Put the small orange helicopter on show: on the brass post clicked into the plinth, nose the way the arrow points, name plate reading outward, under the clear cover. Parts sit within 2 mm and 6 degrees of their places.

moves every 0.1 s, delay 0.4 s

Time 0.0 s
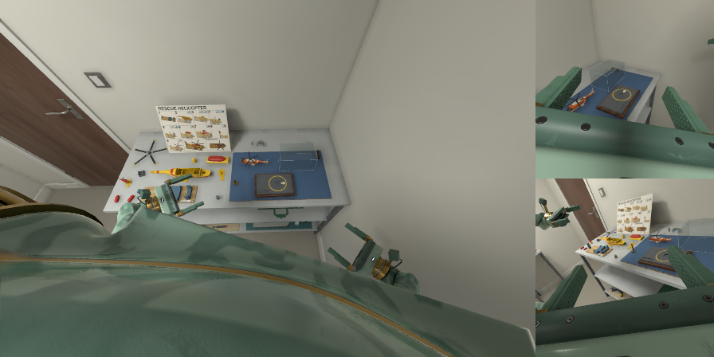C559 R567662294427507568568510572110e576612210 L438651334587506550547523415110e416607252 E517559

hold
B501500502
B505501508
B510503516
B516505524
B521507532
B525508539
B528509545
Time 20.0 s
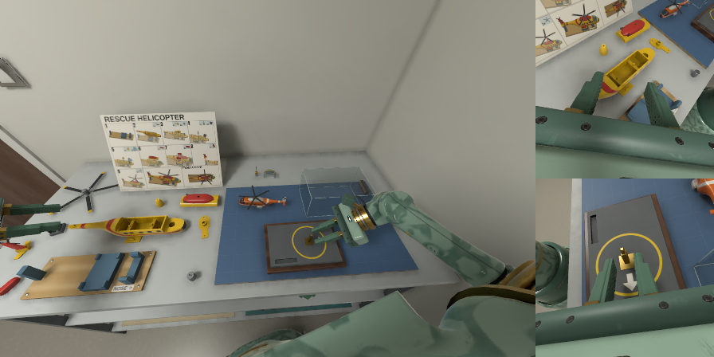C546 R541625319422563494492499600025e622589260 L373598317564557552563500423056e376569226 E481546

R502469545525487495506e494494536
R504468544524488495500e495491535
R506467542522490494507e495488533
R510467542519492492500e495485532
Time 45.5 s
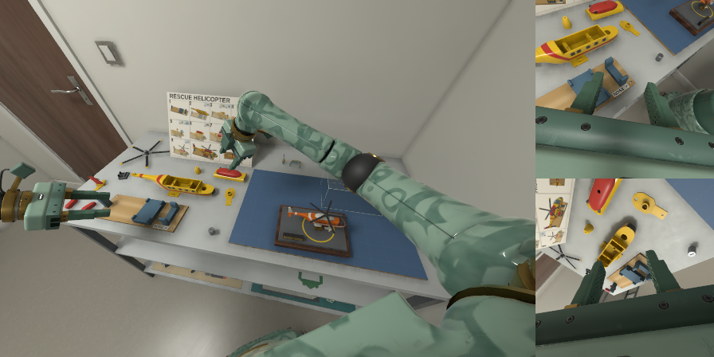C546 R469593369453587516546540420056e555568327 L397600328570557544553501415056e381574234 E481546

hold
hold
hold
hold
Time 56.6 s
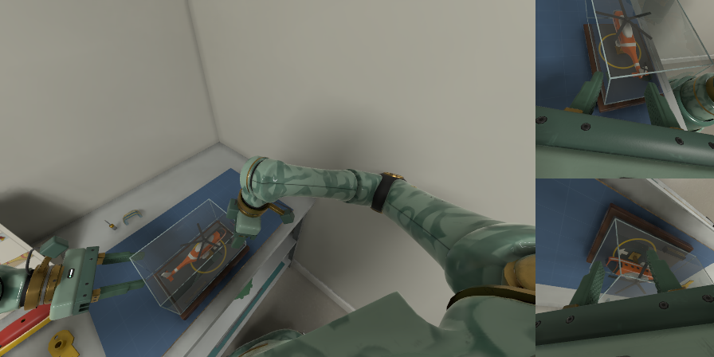C546 R483611312464593497503499400058e572579320 L433612290572558537547498412057e377568200 E481546

R496501500 L502502505501498500500
R496503499 L502503504
R496503497 L503504502
R497504496 L503504501
R497504496 L504504501
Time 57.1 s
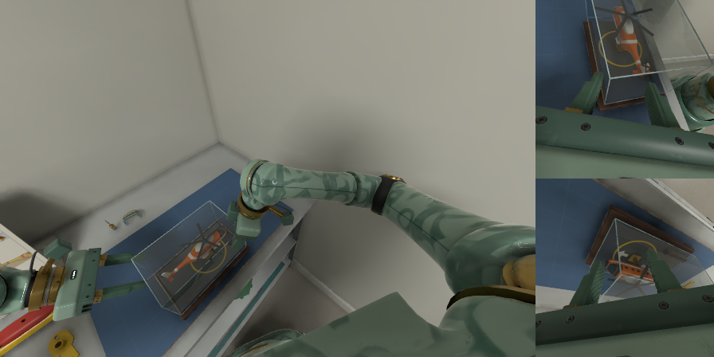C546 R483612312464593497504499400058e572580320 L432613290572558537547498412057e377569200 E481546

R497505496 L504505502
R497504496 L504505502
R497502496
L503501501500499499500
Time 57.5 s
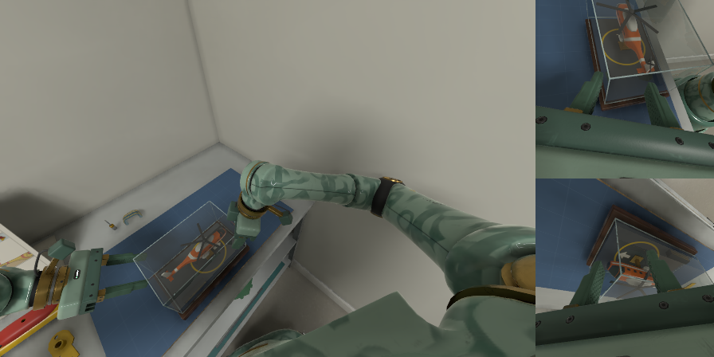C546 R482614313464593497504499400058e572581319 L432615291572559538548498412057e377570200 E481546

hold
hold
R498500497499499501500 L502499501
R500499499500500500512 L501498500499500500513
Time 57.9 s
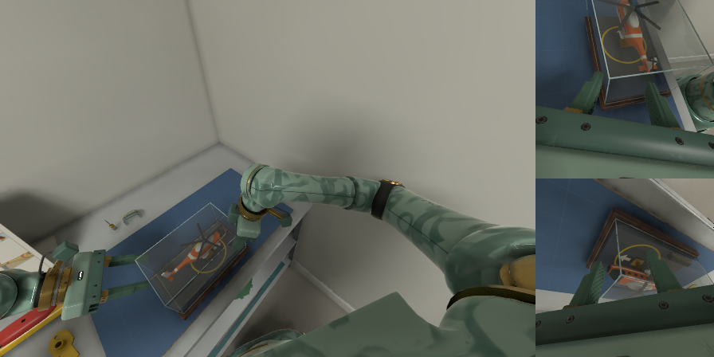C546 R482616313464593497504499400058e573582319 L432617291572559538548498412057e378571200 E481546

R502499500 L498498499
R505497500 L494497499
R508489500 L485490496
R509479500 L477482492
R506469501 L471475488
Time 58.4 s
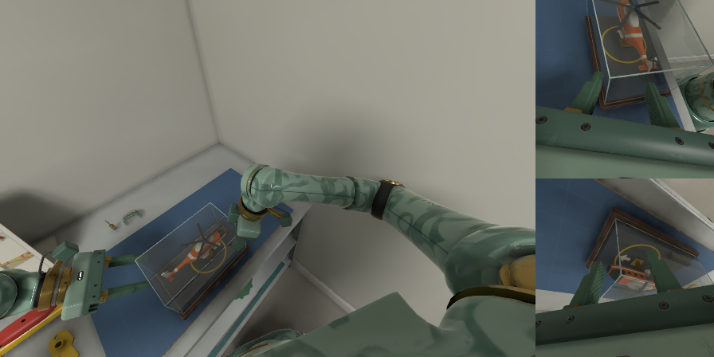C546 R482616313464593497504499400059e573582319 L432617291572559537547498412061e378571200 E481546

R502462500 L469471486
R500460500e494474514 L468470485
R500462500e494475512 L471471486
R500476500 L482481492
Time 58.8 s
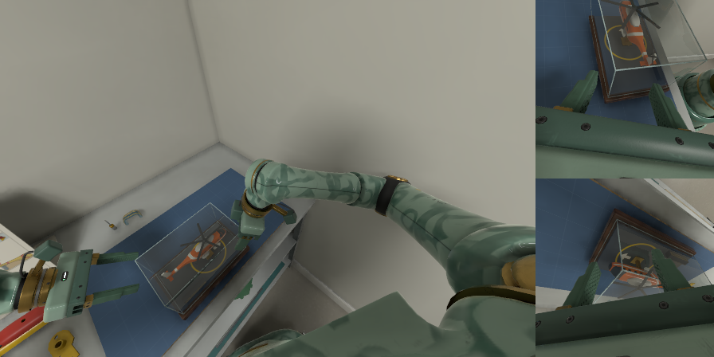C546 R485611314463593497504499400070e575579320 L426613289572559537548497412070e376565198 E481546

R501491500
hold
hold
hold
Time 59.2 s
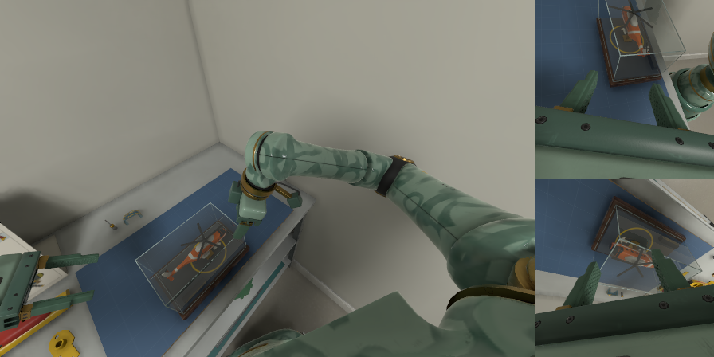C546 R486596314463593497504499400070e573569326 L413601283572559538548497412070e372541195 E481546

hold
hold
hold
hold
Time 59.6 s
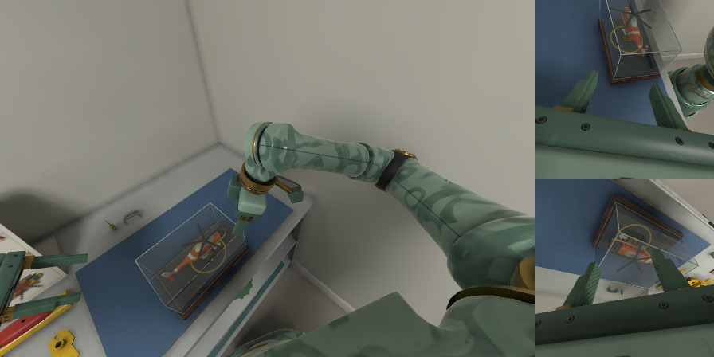C546 R486593314463593497504499400070e573567327 L411599283572559537548497412070e372537196 E481546

hold
hold
hold
hold
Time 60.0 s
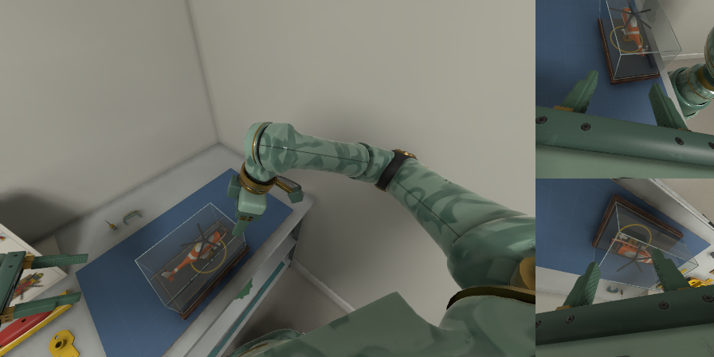C546 R486593314463593497504499400070e573567327 L411599283572559537548497412070e372537196 E481546

hold
hold
hold
hold
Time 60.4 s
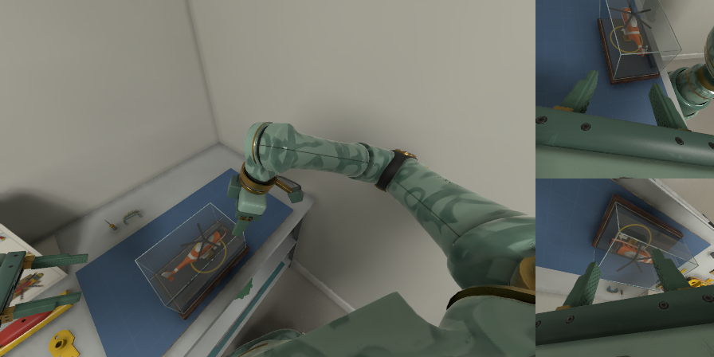C546 R486593314463593497504499400070e573567327 L411599283572559537548497412070e372537196 E481546

done
